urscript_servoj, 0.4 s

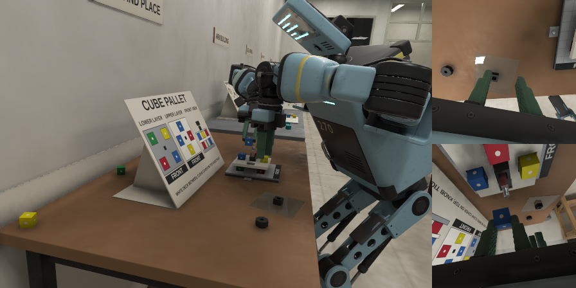R joints 133 37 -101 132 -116 46 45, 431 7 128, 31 62 -72, -89 45 0, 24. L joints 136 49 -94 119 99 -91 25, 452 211 133, 2 1 -100, -70 -72 -2, 40. Torso joints 323. Base. Camera 754 980 352, -20 -95 -24, -98 20 5
servoj([2.3292, 0.6391, -1.7566, 2.3043, -2.0286, 0.8017, 0.7917]) # right
rq_move(199) # right
servoj([2.3723, 0.8618, -1.6378, 2.0712, 1.7353, -1.5962, 0.4367]) # left
rq_move(162) # left
set_torso([0.323])
set_base([0.000, 0.000, 0.0000])

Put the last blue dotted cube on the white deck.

servoj([2.2413, 0.5793, -1.7775, 2.2857, -2.1617, 0.8114, 0.8585]) # right
rq_move(255) # right
servoj([2.3575, 0.8630, -1.6476, 2.0713, 1.7232, -1.5841, 0.4342]) # left
set_torso([0.329])
set_base([0.000, 0.000, -0.0001])
